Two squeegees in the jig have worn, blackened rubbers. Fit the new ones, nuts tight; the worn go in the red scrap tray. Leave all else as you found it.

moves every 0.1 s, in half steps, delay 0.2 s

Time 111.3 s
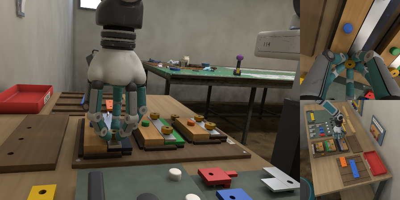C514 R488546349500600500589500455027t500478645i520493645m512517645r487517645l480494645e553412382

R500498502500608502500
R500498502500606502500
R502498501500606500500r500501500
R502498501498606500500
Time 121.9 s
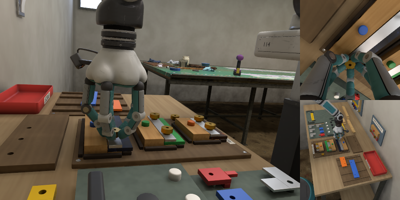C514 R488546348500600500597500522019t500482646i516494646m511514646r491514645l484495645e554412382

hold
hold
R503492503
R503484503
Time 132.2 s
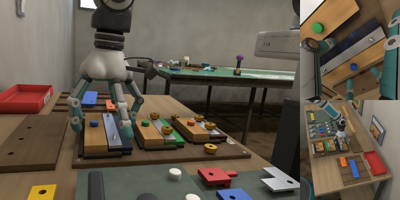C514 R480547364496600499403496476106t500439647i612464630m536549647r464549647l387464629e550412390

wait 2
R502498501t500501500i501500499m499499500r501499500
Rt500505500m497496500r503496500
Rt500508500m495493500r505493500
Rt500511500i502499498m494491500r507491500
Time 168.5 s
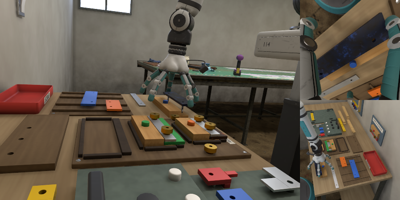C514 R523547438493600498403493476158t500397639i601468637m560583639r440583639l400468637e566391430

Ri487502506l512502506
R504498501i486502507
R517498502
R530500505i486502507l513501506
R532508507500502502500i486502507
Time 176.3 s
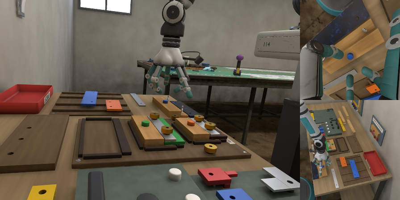C514 R519543437500600500403500476054t500465636i611464631m520529636r479528636l389464631e567390427

R502504501
R502502501
hold
hold
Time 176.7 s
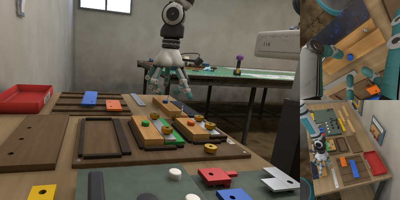C514 R519544437500600500403499476054t500465636i613463629m520529636r479528636l389464631e566391428

R502514500
R502530500
R502538500
R500536500500498500500
R502534500
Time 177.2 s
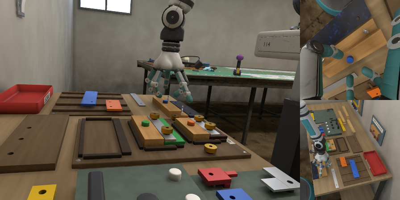C514 R519548437500600500403500476054t500465636i613463629m520529636r479528636l389464631e562394428

R502528500500500500500
R502516501
hold
hold
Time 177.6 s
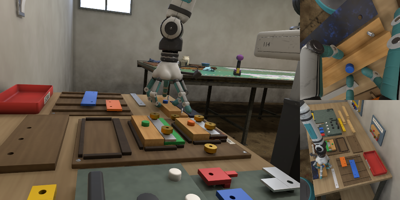C514 R519555437500600500403500476054t500465636i613463629m520529636r479528636l389464631e558399429

Rt500501498m499498498r501499498l498499498
Rt500505497m497495497r503496496
Rt500508497m495493497r505493497
R502498500t500510498m494492498r506492498
Rt500498501i499500501m501500500r500501500
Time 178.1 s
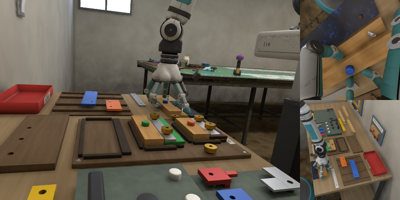C514 R519556437500600500403500476048t500469634i613463629m518526634r481526634l389464631e558399429

Rt500500499i495502504m500499499r500499499l501500501
Rt500503497i494502505m499497497r501497497l505502504
Ri494502505l507502506
R500496502t500508495i494502505m496493496r505493496l506502505
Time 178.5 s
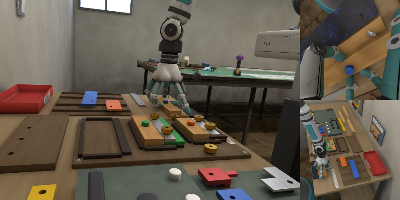C514 R519555437500600500403500476044t500470634i610464631m517524633r483524633l389464631e558399429

R502486501i494502505l506502505
R502474500i494502504m496494497r504494497l505502504
R502464500t500508496i494502504
R502456500i494502504m498494497r502494497
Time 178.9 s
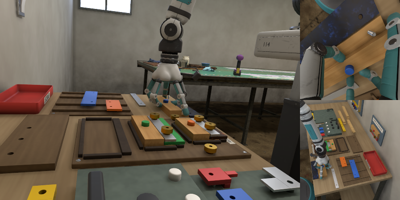C514 R519554437500600500403500476040t500471632i603466637m516523632r485523632l397466638e559397429

R500454500i493502504l502501501
R497456495
R489466480501500498500
R481478461i493502504r501493497l505501503
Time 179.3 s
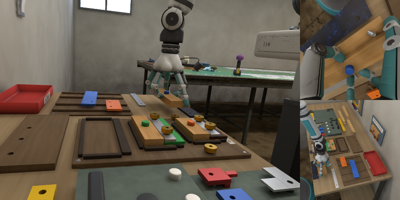C514 R519545437500600500403500476040t500471633i600468639m515523633r485523632l399467639e566391427

R468490444500500498500l506502504
R461496429500500498500
R454498420499500496500i493502504m499493497l506502504
R453498415
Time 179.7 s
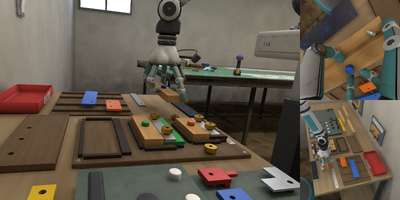C514 R515541429501600500403501476040t500471633i598468640m515523633r485523632l399467639e565391423

R452500413500500498500
R451500413500500498500
R451500413497500497500i493503504r500493497l505502503
R451498413
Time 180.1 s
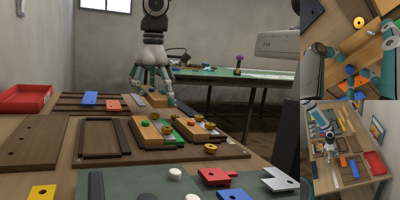C514 R503542408504600501403504476040t500471633i596468641m515523633r485523632l399467639e559397411

R451498413500500498500
R451498415500500498500m500492497l506502504
R451500415
R451498415498500499500
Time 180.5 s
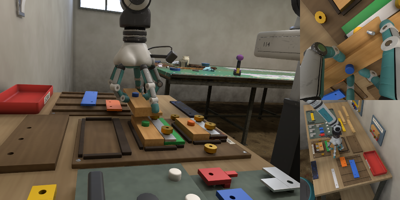C514 R492542389506600501403506476040t500471633i594469642m515523633r485523632l399467639e553404402

R454498418499500496500
R458500426t500509494r499492497l505502503
R465504440
R473508457498500499500
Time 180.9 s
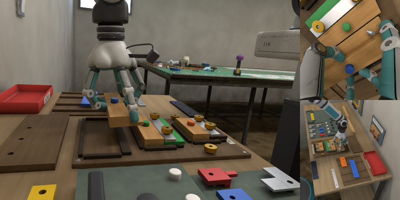C514 R481542371509600501403509476040t500471633i594469643m515523633r485523633l399467639e548414393

R484516475l506502504
R493524489
R500516498
hold
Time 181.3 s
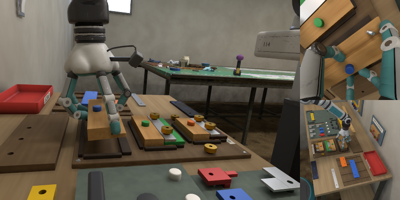C514 R476546362510599500403510476040t500471633i594469643m515523633r485523633l399467639e545421389

Rm501492497r498492498l505502503
R502498501
R500500502
R499506504496500499500l506503504
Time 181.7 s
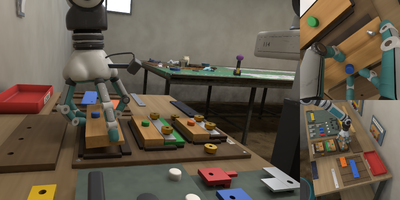C514 R476547362510600500403509476040t500471633i594469643m515523633r484523633l399467639e545421389

R495512505491500498500
R497514505493500497500
R501512504
R501508504
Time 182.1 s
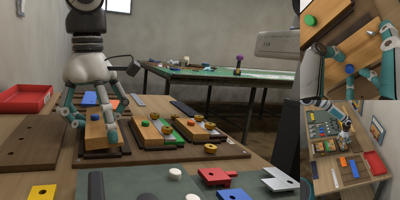C514 R475549362511599497403509476040t500471633i594469643m516523633r484523633l399467639e544423390

hold
R497502505
R495500505500500500500
R494500508
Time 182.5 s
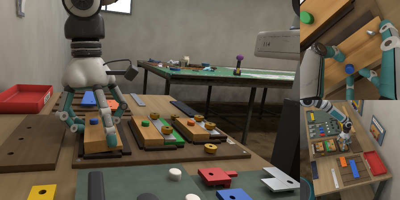C514 R475551362511599495404510475040t500471633i594468643m516523633r484523633l400467639e543424391

R494500508m502492497l506503504
R497500505501500504500
R499502502500500508500
R500502502500498508500
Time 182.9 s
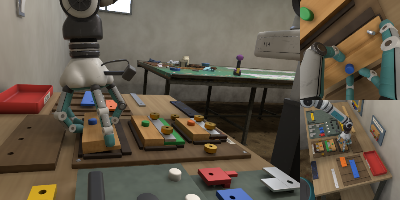C514 R474551363511599495404510476040t500470633i594468642m516522633r484522633l400466639e542425391

R500502502500498508500
R502504501500500508500
R504504501498500509500
R504504501497500507500
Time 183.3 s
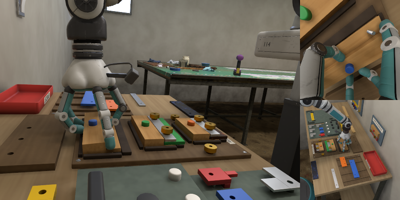C514 R474552363507600496403506475041t500470633i594468643m517522633r483522633l400466639e543423390

R504506501t500507496i497502502m500495498r500495498l504502503
R504504501t500502498i499501501m500498499r500498499l502501501
Rt500499500i500501500m501500500r500501500l501500500
R504502501i500501500m501501500
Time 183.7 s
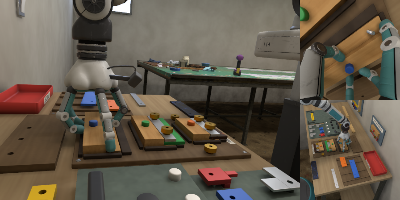C514 R474552363502600497403501476041t500470634i594468642m517522633r483522633l399466639e544422390

R502500501i500501500r499501500l501500501
R502498501t500499499i500501500m501501500r499501500
Rt500497500i499500500m502503500r498503500
Rt500493504i505499497m504506503r496506503l498500498
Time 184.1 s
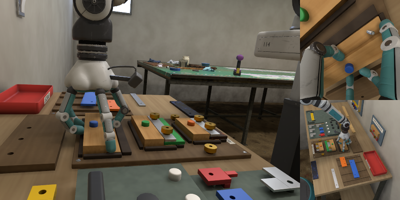C514 R474552363502600497403501475043t500469634i594468642m517523633r483523634l398466638e545422390

R503500503t500496503i510498494m504506504r496506504l493499494
Ri515497490r497504503l491498493
Ri512497491l490498492
R502494501t500501500i509497492l494499495
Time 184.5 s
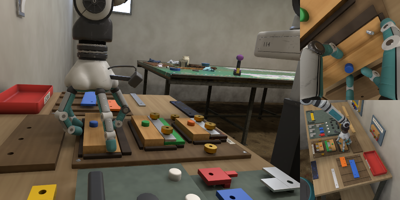C514 R474552363502600497403501476056t500463637i600467639m521528636r479528636l395465635e545421390

R502488501i506498495l498499498
R500472502t500500501m499500500
R503460503
R514454505502500501500
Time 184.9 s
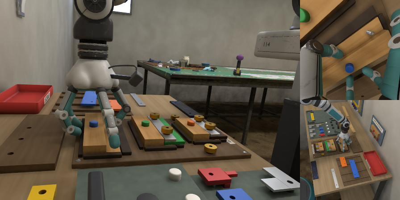C514 R474551363502600496403501476057t500464637i612464630m522529637r479529637l387463629e545419390

R527456508505500503500
R537466510505500503500
R544476510505500503500
R530488507
